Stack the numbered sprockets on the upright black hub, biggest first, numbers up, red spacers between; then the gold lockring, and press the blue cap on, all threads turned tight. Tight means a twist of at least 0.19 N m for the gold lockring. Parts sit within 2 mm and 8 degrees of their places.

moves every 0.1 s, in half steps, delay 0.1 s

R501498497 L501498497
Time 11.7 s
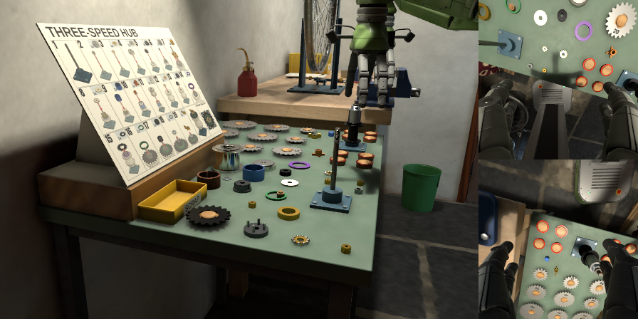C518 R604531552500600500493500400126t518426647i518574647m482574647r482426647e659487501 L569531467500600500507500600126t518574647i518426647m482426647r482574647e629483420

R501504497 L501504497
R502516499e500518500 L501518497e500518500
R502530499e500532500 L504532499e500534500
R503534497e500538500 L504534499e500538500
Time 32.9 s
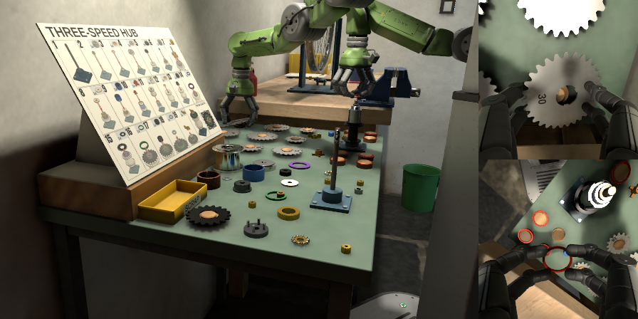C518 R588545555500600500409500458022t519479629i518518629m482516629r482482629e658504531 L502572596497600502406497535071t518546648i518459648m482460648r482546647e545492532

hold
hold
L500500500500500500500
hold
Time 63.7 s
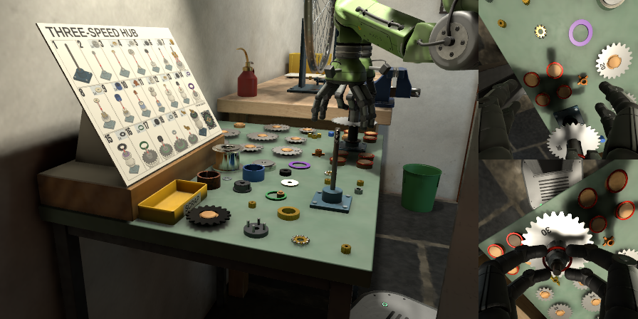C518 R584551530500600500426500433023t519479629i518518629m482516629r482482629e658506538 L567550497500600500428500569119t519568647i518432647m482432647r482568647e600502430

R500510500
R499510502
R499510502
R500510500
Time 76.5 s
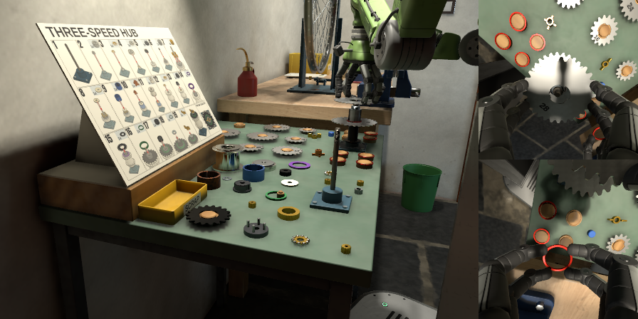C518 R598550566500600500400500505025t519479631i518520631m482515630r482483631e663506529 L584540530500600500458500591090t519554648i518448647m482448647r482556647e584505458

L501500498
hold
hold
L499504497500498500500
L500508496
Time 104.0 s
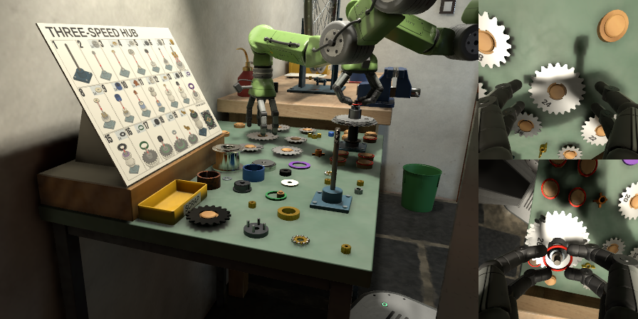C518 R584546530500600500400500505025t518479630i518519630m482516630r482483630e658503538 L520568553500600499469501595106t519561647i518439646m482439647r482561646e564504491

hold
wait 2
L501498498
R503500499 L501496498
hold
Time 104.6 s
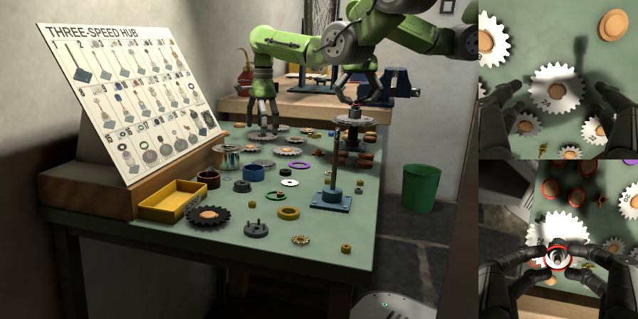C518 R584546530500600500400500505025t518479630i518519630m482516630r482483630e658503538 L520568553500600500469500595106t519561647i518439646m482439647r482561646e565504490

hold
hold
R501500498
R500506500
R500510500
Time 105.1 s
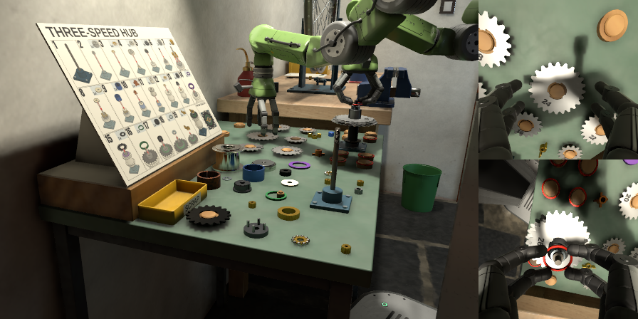C518 R584546530500600500400500505025t518479630i518519630m482516630r482483630e658503538 L520567553500600500469500595106t519561647i518439646m482439647r482561646e565504490

R501510498
R501508498
R501510498
R501510498
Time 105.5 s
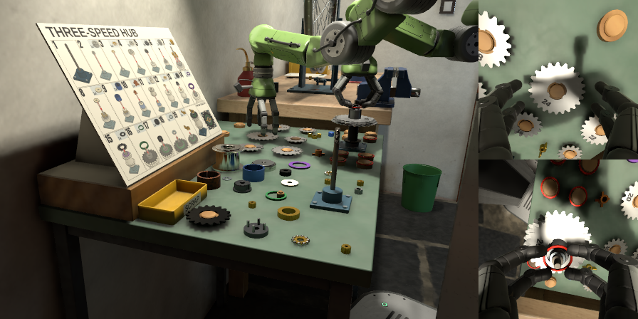C518 R584548530500600500400500505025t518479630i518519630m482516630r482483630e658504538 L520567553500600500469500595106t519561647i518439646m482439647r482561646e565504490

R503510499
R503510499
R501510498
R500512500
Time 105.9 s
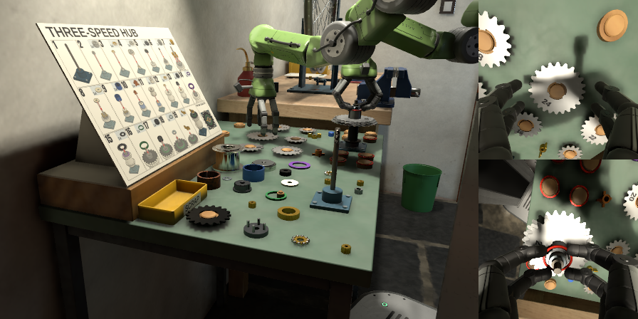C518 R584551530500600500400500506025t518479630i518519630m482516630r482483630e659505538 L520567553500600500469500595106t519561647i518439646m482439647r482561646e565504490

R500510500
R503510499
R503510499
R501510498
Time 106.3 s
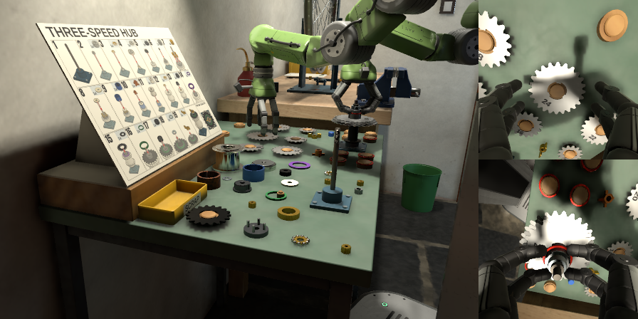C518 R584553530500600500400500506025t518479630i518519630m482516630r482483630e659506538 L520567553500600500469500595106t519561647i518439646m482439647r482561646e565504490

R500510500
R500510500
R503510499
R503508499
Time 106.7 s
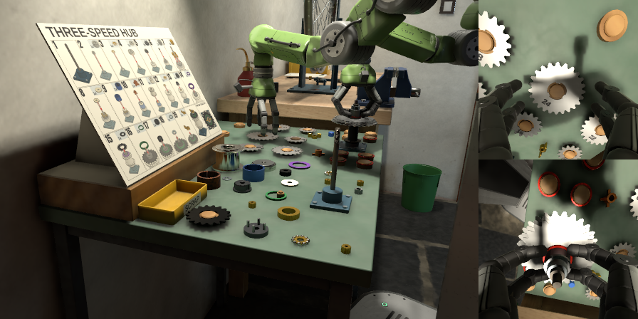C518 R584555530500600500400500506025t518479630i518519630m482516630r482483630e659507538 L520567553500600500469500595106t519561647i518439646m482439647r482561646e565504490

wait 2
Rt500503499i500494498r500502500
R501502498t500501499i500498499r500501500
Rt500499500i500501500m500501500r500499500
Rt500498500m500502500
R503500499t500497500i500502500m500503500r500497500
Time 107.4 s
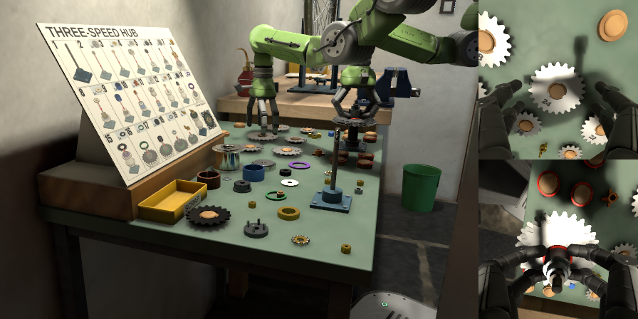C518 R584556530500600500400500505025t518478630i518519630m482515630r482483630e659507538 L520567553500600500469500595106t519561647i518439646m482439647r482561646e565504490

Rt500497500i500503500m500504500r500497500
Rt500494501i500507500m500509500r500492500
R501496498t500491501i500511501m500513501r500490501
R501480498t500491501i500511500m500513500
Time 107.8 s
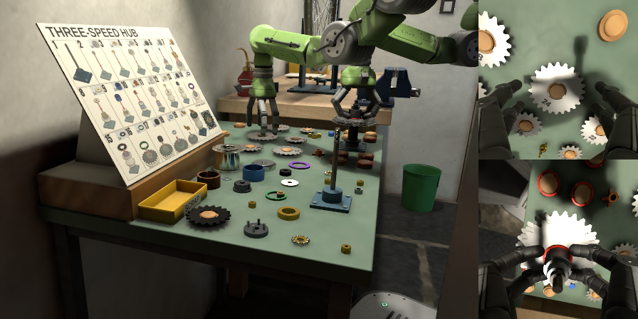C518 R584556530500600500400500505032t518475630i518522630m482520630r482480630e659507538 L520567553500600500469500595106t519561647i518439646m482439647r482561646e565504490

R502460501t500495500i500505500m500506500
R505438503500506500500t500502500i500500501r500498500
R514430511500510500500t500504500i500498500m500499500
R535446534500516500500i500498500
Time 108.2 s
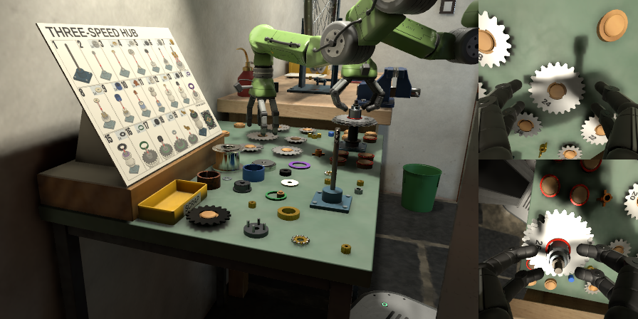C518 R584549531500600500400500507048t518467631i518531630m482530630r482471631e659505538 L520567553500600500469500595106t519561647i518439646m482439647r482561646e565504490

R557476555500520500500
R566522564500524500500
R564560560501526498500
R555580552501524498500e551514469 Le500498500
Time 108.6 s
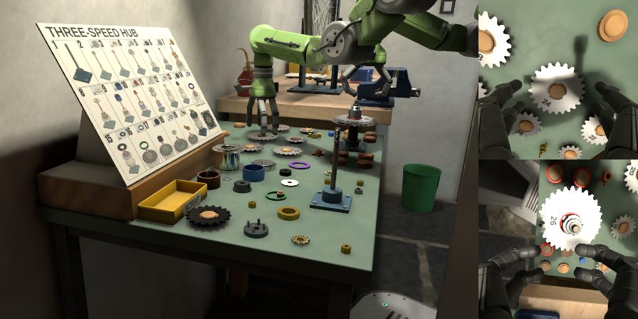C518 R594543540499600499402499520043t518471631i518529630m482530630r482471631e668502536 L520567553500600500469500595106t519561647i518439646m482439647r482561646e565504490

R542584541501520498500
R525582523
R511574509502504501500 L501500498
R503560499
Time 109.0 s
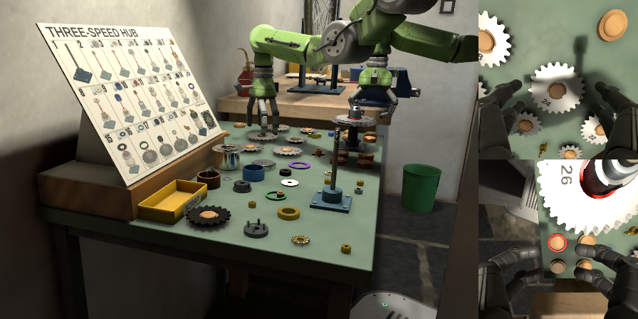C518 R603561549500600499406501533043t518471631i518529630m482529630r482471631e676505530 L520567553500600500469500595106t519561647i518439646m482439647r482561646e565504490

R501544498
R501524498
hold
hold
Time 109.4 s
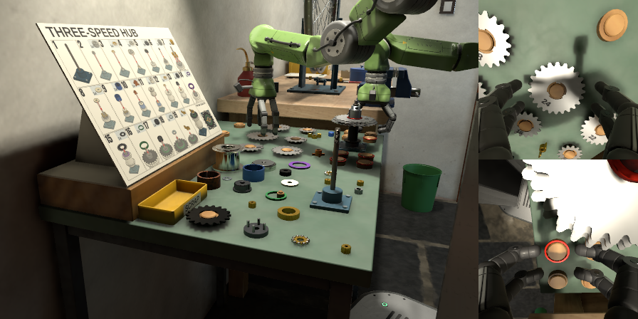C518 R603570550500600500406500534043t518471631i518529630m482529630r482471631e677507529 L520568553500600500469500595106t519561647i518439646m482439647r482561646e565504490

hold
R504512498 L504508498500502500500
R504524498 L507518497
R502528497 L505524496
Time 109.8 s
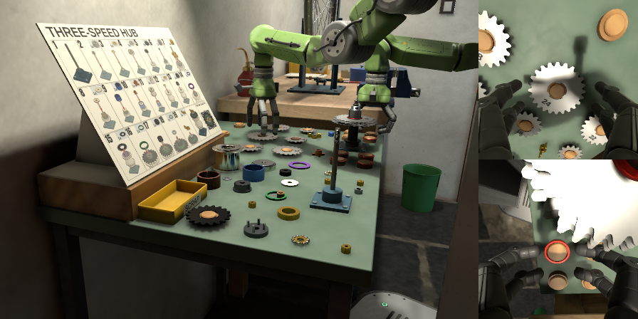C518 R603571550500600500406500534043t518471631i518529630m482529630r482471631e678507529 L520568553500600500470500595106t519561647i518439646m482439647r482561646e565504490

R501522498 L503520499
R501512498
L501502498
hold
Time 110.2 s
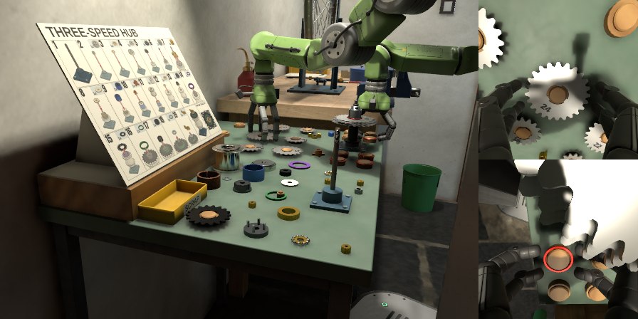C518 R603576549500600500406500534043t518471631i518529630m482529630r482471631e678508529 L521572553500600500470500595106t519561647i518439646m482439647r482561646e565505490

hold
Rt500503500i500497500m500497500r500503500 Lt500498500i500503500m500503500r500497500
Rt500505500i500495500m500495500r500505500 Lt500496500i500505500m500505500r500494500
Rr500505500 Lt500496500i500505500m500505500
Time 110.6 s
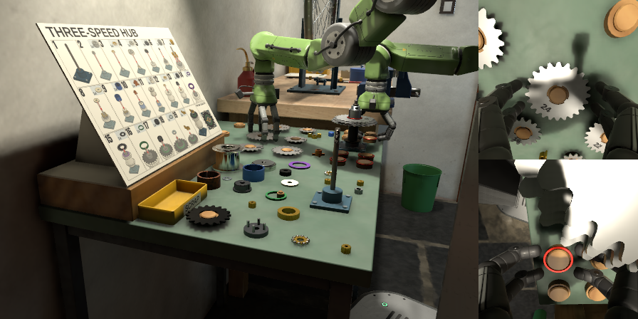C518 R603576549500600500406500534040t518472631i518528630m482528630r482472631e678508529 L521572553500600500470500595104t519560647i518440646m482440647r482560646e565505490

Rt500503500i500495500m500495500r500505500 L500498496t500496500i500506500m500505500r500494500
Rt500502500i500495500m500495500r500505500 Li500506500m500505500r500494500
Rt500502500i500495500m500495500r500505500 Lt500498500i500506500m500505500r500494500
Rt500503500i500495500m500495500r500505500 Lt500497500i500506500m500505500r500494500
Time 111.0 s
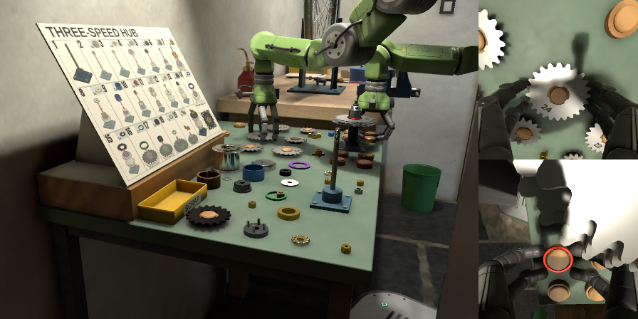C518 R603576549500600500406500534030t518476631i518522630m482522630r482478631e678508529 L521572552500600500470500595093t519556647i518447646m482446646r482553646e565505490

Rt500503500i500495500m500495500r500505500 Lt500497500i500501500m500505500r500500501
Rt500504500i500498500m500495500r500502500 Lt500496500m500501500
Rt500504500i500501500m500498500r500500499 Lt500496500
Rt500501499i500497499m500498499r500504498 Lt500501500i500502500m500501500
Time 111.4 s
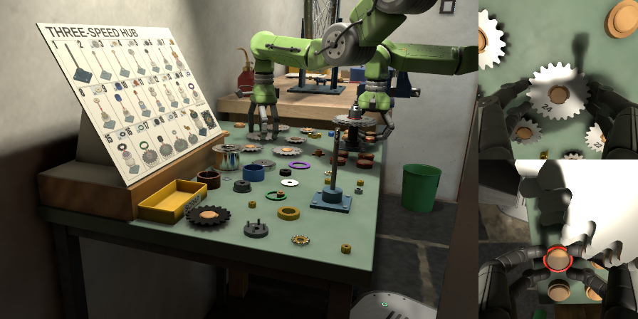C518 R603576549500600500406500534024t518479631i518519631m482518631r482481631e678508529 L521572552500600500470500595088t519553647i518448646m482449646r482553647e565505490

Rt500502498i500493497m500495497r500507497 Lt500495500i500511500m500511500r500489500
Li500512500m500512500
Rt500503499m500494498 Lt500493500r500489500
L501504498t500494500i500510500m500510500r500491500
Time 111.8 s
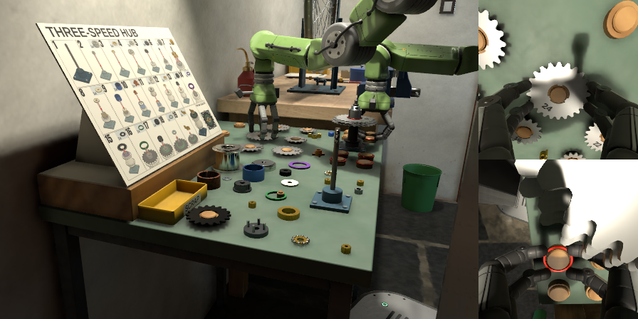C518 R603576549500600500406500534024t518480630i518519630m482518630r482482630e678508529 L521572553500600500470500595079t519549646i518454646m482454646r482548647e565505490

Lt500494500i500510500m500510500r500489500
Lt500495500i500512500m500512500r500487500
Lt500494500i500513499m500513499r500486499
Lt500493500i500515499m500515499r500484499
Lt500492500i500517499m500516499r500483499
Lt500491500i500518499m500518499r500481499
Lt500490499i500520498m500519498r500480498
Lt500489499i500521498m500521498r500478498
L501506498t500488499i500523498m500522498r500477498
L501508498m500523497r500476498
L501510498
L501512498
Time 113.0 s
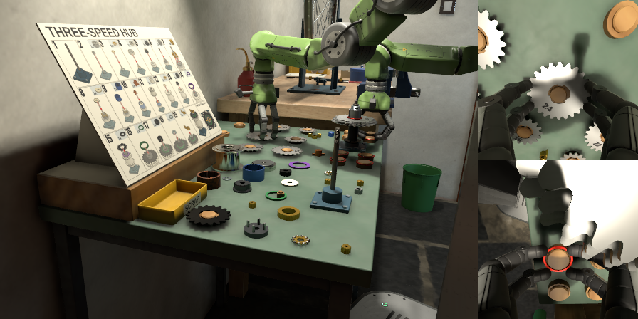C518 R603576549500600500406500534024t518480631i518519631m482518631r482482630e678508529 L521572553500600500470500595076t519546647i518454646m482454646r482548647e565505490

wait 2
L501516498
L502520497
hold
Ri500492497m500493497r500506499
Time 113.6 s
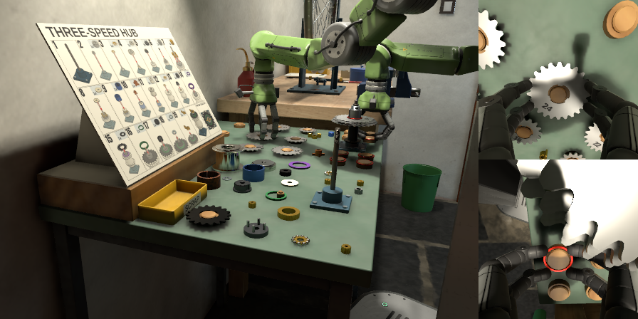C518 R603576549500600500406500534024t518480631i518520631m482518631r482482630e677508529 L521572553500600500470500595076t519545647i518454646m482454646r482548647e565505490

hold
hold
R501482498 L503508495
R501460498 L504496493
R498442499 L504478493
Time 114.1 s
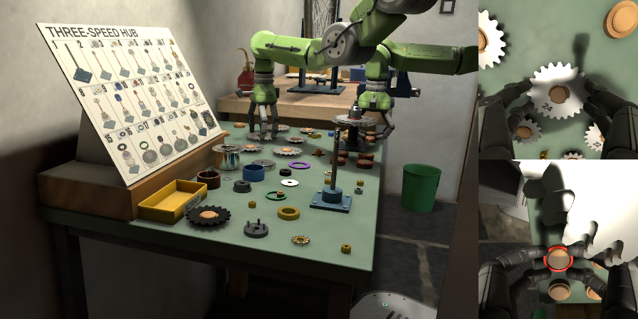C518 R604575549500600500406500534024t518480631i518519631m482518631r482482631e678508529 L521572553500600500470500595076t519546647i518454647m482455646r482548647e565505490

R500438500 L512458493
R507444504501496498500 L535446487
R512458510501490498500 L563444476
R517488518500476500500 L582442469
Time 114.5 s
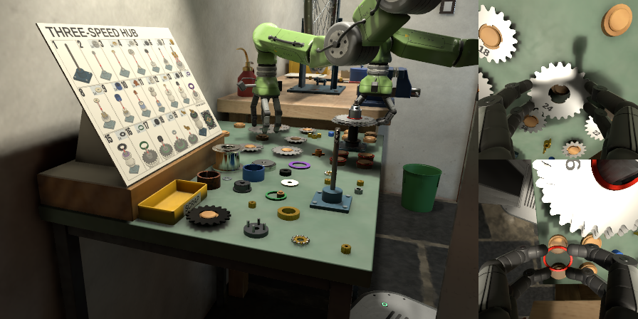C518 R604563550500600500406500533024t518480631i518519631m482517631r482482632e678506529 L524565551500600500470500595075t519546647i518454647m482455647r482549647e568504487

R520516525500462500500 L590438467
R517524522500462500500 L594438468
R513520518500472500500 L594436468
L593438467
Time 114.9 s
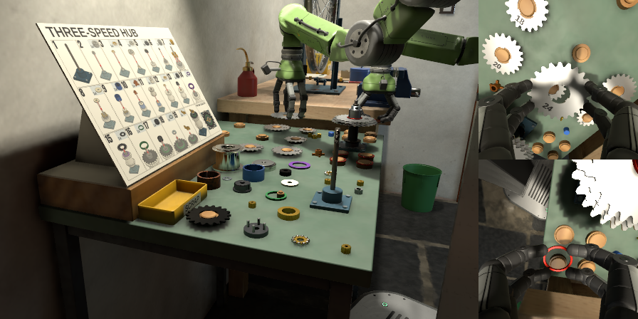C518 R607564554500600499401500511024t518480631i518519631m482517631r482482632e678505525 L542552545499600501470499595075t519546647i518454647m482455647r482549647e577503477

R503504502503496499500 L595438466
L598442465
Re502502501 L601448465e517464451
L601466465e511470450
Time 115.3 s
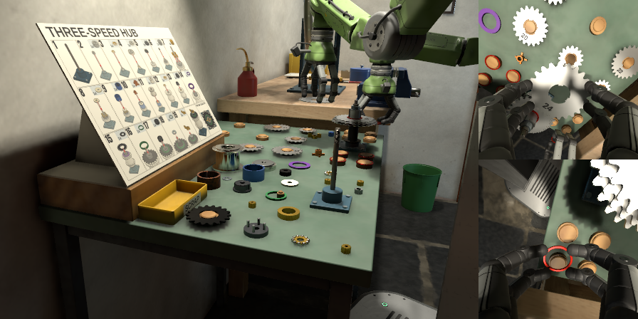C518 R608565555500600500400500505024t518480631i518519631m482517631r482482632e678505524 L561540538499600501470499595075t519546647i518454647m482455647r482549647e583499467

L598486465e505486456
L580508471e498502466
Re500496500 L556522479
L528530489
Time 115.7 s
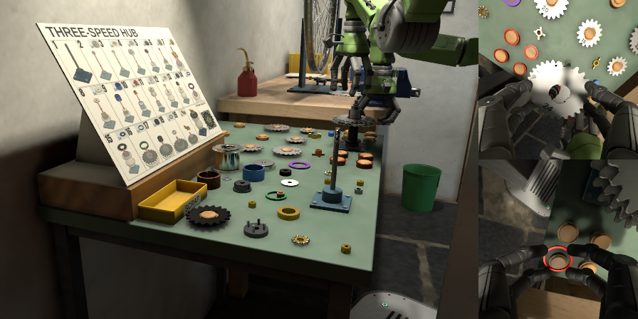C518 R608565555500600500400500505024t518480631i518519631m482517631r482482632e678505524 L580536531499600500470499595075t519546647i518454647m482455647r482548647e584496457

L511530498
L504520498
L503506499
Rt500503498i500494498m500494496r500507497
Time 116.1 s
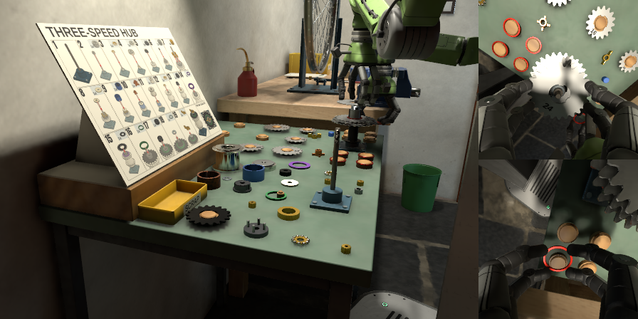C518 R608565555500600500400500505024t518480631i518519631m482517631r482482632e678504524 L584541530500600500470500595075t519546647i518455647m482455647r482548647e584499456

L500500500
hold
L499504497
L500508496
L500510496500502500500
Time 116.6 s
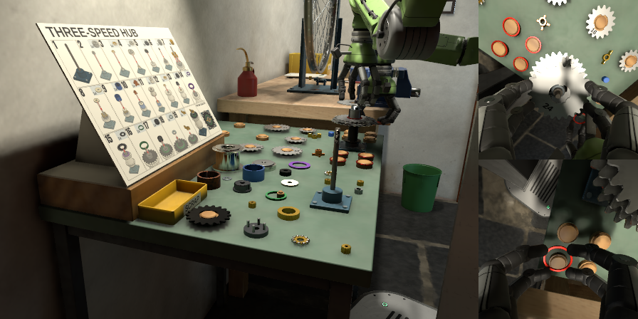C518 R608565555500600500400500505024t518480631i518519631m482517631r482482631e678504524 L584542529500600500470500595075t519546647i518455647m482455647r482548647e584499455

L501510498
L501512498
L500512500
L500510500
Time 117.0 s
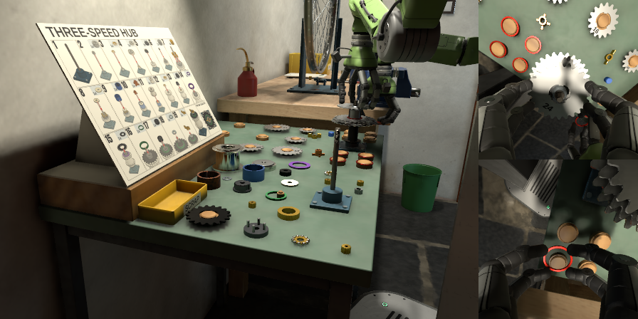C518 R608565555500600500400500505024t518480631i518519631m482517631r482482631e678504524 L584544529500600500471500596075t519546647i518455647m482455647r482548647e584500455

L500510500
L501512498
L500512500
L500512500
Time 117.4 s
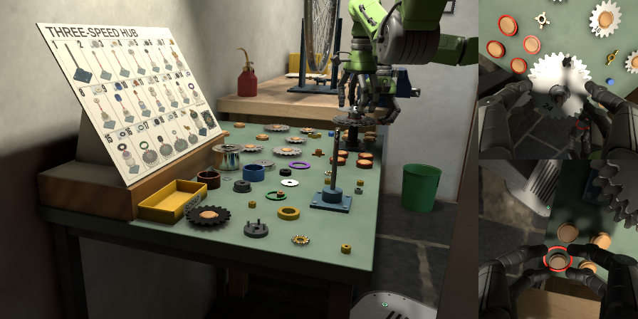C518 R608565555500600500400500505024t518480631i518519631m482517631r482482631e678504524 L584547529500600500471500596075t519546647i518455647m482455647r482548647e584501454

L500510500
L500510500
L501510498
L501510498
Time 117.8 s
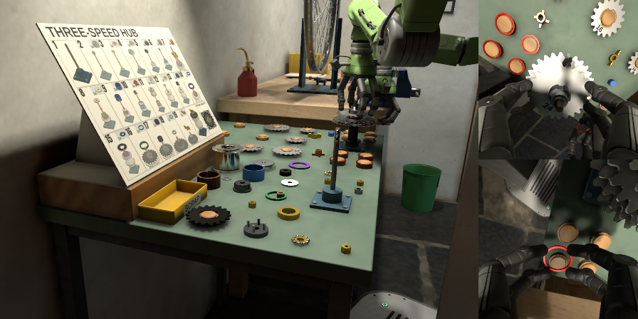C518 R608565555500600500400500505024t518480631i518519631m482517631r482482631e678504524 L584549529500600500471500596075t519546647i518455647m482455647r482548647e584502454

L500510500
hold
hold
hold
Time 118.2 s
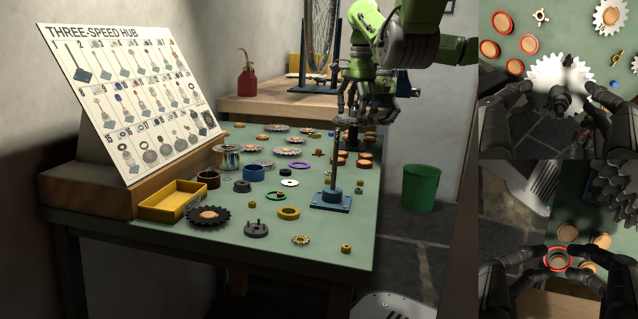C518 R608565555500600500400500505024t518480631i518519631m482517631r482482631e678504524 L584551529500600500471500596075t519546647i518455647m482455647r482548647e584503454

L501502498t500489499i500520498m500520498r500479498
Lt500497500i500508500m500508500r500490500
Lt500506500i500495500m500494500r500503500
L500500500t500509500i500490500m500489500r500507500
Lt499511500i500488500m500487500r500508500
R498498499 L499496497500498500500r500509500
R493486493 L500480493500494500500t500502500i500497500m500497500r500504500
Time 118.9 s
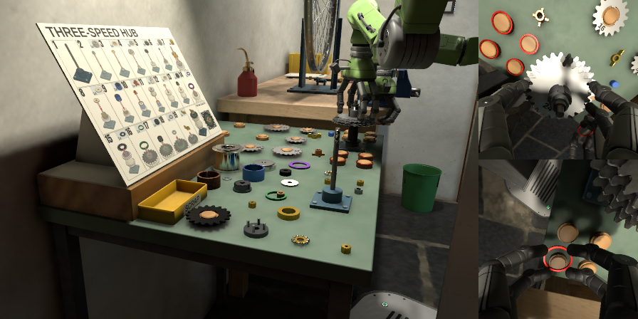C518 R608565555500600500400500505024t518480631i518519631m482517631r482482631e678504524 L584551529500600500471500596091t519554647i518447647m482447647r482553647e584503454

R486470484 L499460483500486500500r500500499
R475452472 L501438465500470500500m500501500
R465438461 L501428446500454500500r500499500
R456432453 L502454423500450500500
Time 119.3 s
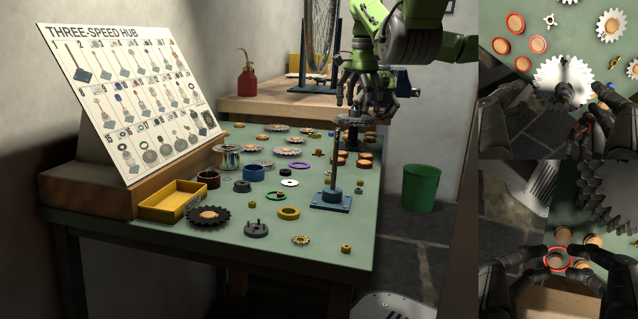C518 R605560553500600500400500505024t518480631i518519631m482517631r482482631e678504527 L584544526500600500460500592096t519556647i518444647m482443647r482556646e584500451

R451432447 L501498406498452499500
R447434442 L500540403498446499500
R445440441 L499566412497438501500
R443460440 L500576419497438501500
